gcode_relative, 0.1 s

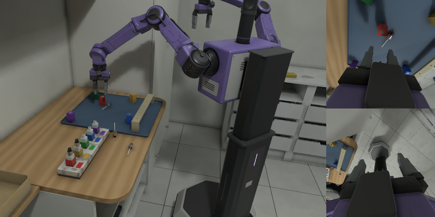R 465 -102 418, 0 0 -100, 0 -100 0, 94. L 477 524 106, -1 0 -100, -56 -83 0, 42. Base. Camera -778 986 704, 73 -51 -46, -54 -84 6

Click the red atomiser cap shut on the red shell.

T2 G91 G1 X4.8 Y-3.3 Z-8.9 A0.0 B0.0 C0.3 S41.7
